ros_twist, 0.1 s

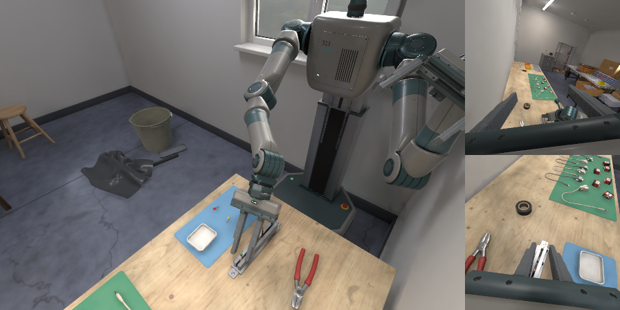R 883 134 66, 61 15 -78, 23 -97 0, 32. L 620 336 464, 93 -29 -22, -19 -90 40, 128. Camera 1143 364 697, -56 -54 -63, -67 74 -3

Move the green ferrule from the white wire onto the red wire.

right_twist: {linear: {x: 0.000, y: 0.000, z: 0.000}, angular: {x: 0.00, y: 0.00, z: 0.00}}
right_gripper: {position: 0.001}
left_twist: {linear: {x: 0.000, y: 0.000, z: 0.000}, angular: {x: 0.00, y: 0.00, z: 0.00}}
left_gripper: {position: 0.128}
